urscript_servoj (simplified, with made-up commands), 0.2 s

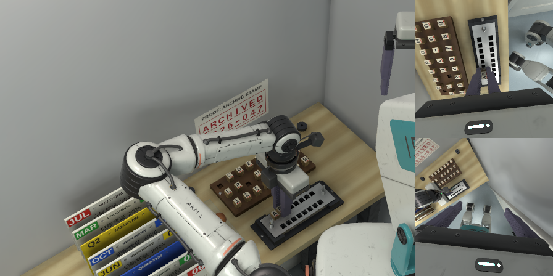R joints 145 0 -119 52 149 -107 46, 440 -32 1188, 0 0 -100, 0 -100 0, 128. L joints 112 51 -119 116 98 -74 10, 406 229 823, -1 0 -100, -77 -64 1, 16. Torso joints 269. Camera -490 200 2149, 63 13 -76, 10 -99 -9
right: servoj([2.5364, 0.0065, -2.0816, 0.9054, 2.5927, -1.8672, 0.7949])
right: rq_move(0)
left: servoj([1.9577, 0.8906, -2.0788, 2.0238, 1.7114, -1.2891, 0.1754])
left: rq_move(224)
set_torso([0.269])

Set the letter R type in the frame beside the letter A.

left: servoj([1.9464, 0.8889, -2.0826, 2.0225, 1.7005, -1.2798, 0.1778])
left: rq_move(194)
